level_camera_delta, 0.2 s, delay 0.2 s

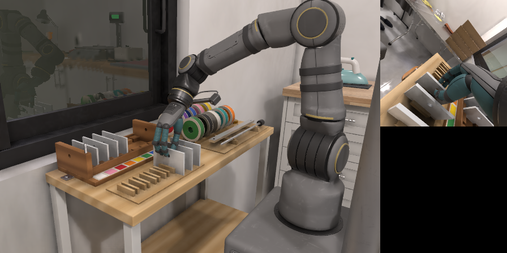R -46 282 703, -3 100 -5, -58 -6 -81, 17, tips 13 25 104, 18 55 105, 3 54 105. Base. Camera 322, 1 30 95, 100 -2 0

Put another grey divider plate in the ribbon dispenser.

R500500500500500500486t500506500i500492500m500490500 B500500500
